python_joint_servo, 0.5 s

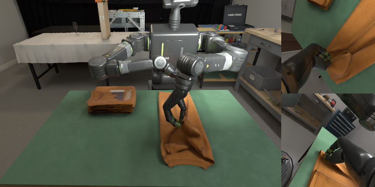R joints 87 36 -87 137 -115 44 -162, 283 51 47, 1 26 -97, 3 97 26, 0, tips 13 37 125, 18 50 125, 5 51 126, -13 47 122, -27 49 110. L joints 100 2 -79 57 84 -81 -52, 615 -35 84, 33 37 -87, 12 90 42, 0, tips 17 -46 121, 22 -59 126, 4 -54 124, -12 -52 122, -27 -54 109. Torso joints 181. Base. Camera 1120 -164 510, -86 -3 -51, -3 100 -2
right.servo_j([1.513, 0.632, -1.526, 2.396, -2.002, 0.764, -2.830])
right.gripper.move(0.000)
right.move_thumb(0.013, 0.037, 0.125)
right.move_index(0.018, 0.050, 0.125)
right.move_middle(0.005, 0.051, 0.126)
right.move_ring(-0.013, 0.047, 0.122)
right.move_little(-0.027, 0.049, 0.110)
left.servo_j([1.741, 0.038, -1.380, 0.994, 1.460, -1.416, -0.901])
left.gripper.move(0.000)
left.move_thumb(0.017, -0.046, 0.121)
left.move_index(0.022, -0.059, 0.126)
left.move_middle(0.004, -0.054, 0.124)
left.move_ring(-0.012, -0.052, 0.122)
left.move_little(-0.027, -0.054, 0.109)
torso.move(0.181)
base.move(0.000, 0.000, 0.000)

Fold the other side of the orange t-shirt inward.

right.servo_j([1.427, 0.707, -1.542, 2.409, -2.068, 0.654, -2.894])
right.move_thumb(0.018, 0.065, 0.112)
right.move_index(0.020, 0.034, 0.119)
right.move_middle(0.005, 0.042, 0.122)
left.servo_j([1.712, -0.041, -1.447, 0.950, 1.390, -1.406, -0.972])
left.move_thumb(0.018, -0.060, 0.114)
left.move_index(0.020, -0.044, 0.120)
left.move_middle(0.004, -0.050, 0.122)
